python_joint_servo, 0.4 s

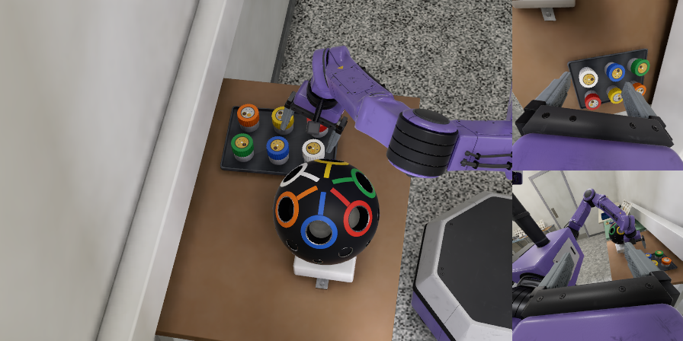R joints 152 90 53 114 23 -91 150, 358 -226 446, -13 98 -13, 99 11 -12, 94. L joints 133 34 41 112 -59 -69 -18, 510 179 132, 24 9 -97, 96 -20 22, 94. Torso joints 762. Base. Camera 229 1130 1585, 21 -49 -85, -96 -26 -9
right.servo_j([2.655, 1.576, 0.926, 1.986, 0.399, -1.590, 2.620])
right.gripper.move(0.094)
left.servo_j([2.326, 0.591, 0.722, 1.955, -1.036, -1.197, -0.318])
left.gripper.move(0.094)
torso.move(0.762)
base.move(0.000, 0.000, 0.000)

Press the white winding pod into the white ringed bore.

right.servo_j([2.654, 1.577, 0.926, 1.987, 0.398, -1.589, 2.619])
left.servo_j([2.270, 0.411, 0.699, 1.963, -1.173, -1.208, -0.712])
